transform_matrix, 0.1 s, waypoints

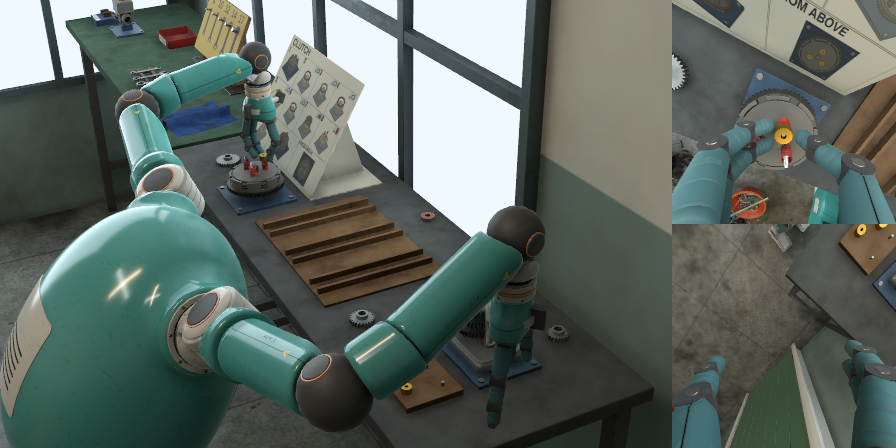R 429 -475 225, 1 1 -100, 65 76 1, 126, tips 0 -75 146, 12 74 147, -12 74 147. L 377 630 109, 0 0 -100, 48 -88 0, 23, tips 0 21 145, 12 -19 147, -12 -19 147. Base. Camera -108 -1412 1070, 27 83 -49, 94 -33 -4
right matrix: -0.756 0.654 0.005 0.429 0.654 0.756 0.010 -0.475 0.003 0.011 -1.000 0.225; gripper: 0.126; thumb: 0.000 -0.075 0.146; index: 0.012 0.074 0.147; middle: -0.012 0.074 0.147
left matrix: 0.875 0.483 0.002 0.377 0.483 -0.875 0.000 0.630 0.002 0.001 -1.000 0.109; gripper: 0.023; thumb: 0.000 0.021 0.145; index: 0.012 -0.019 0.147; middle: -0.012 -0.019 0.147
base: 0.000 0.000 0.000

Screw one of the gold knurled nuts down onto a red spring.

right matrix: -0.756 0.654 0.005 0.429 0.654 0.756 0.010 -0.475 0.003 0.011 -1.000 0.224
left matrix: 0.546 0.838 0.002 0.378 0.838 -0.546 0.001 0.630 0.002 0.001 -1.000 0.109; gripper: 0.022; thumb: 0.000 0.020 0.145; index: 0.012 -0.020 0.147
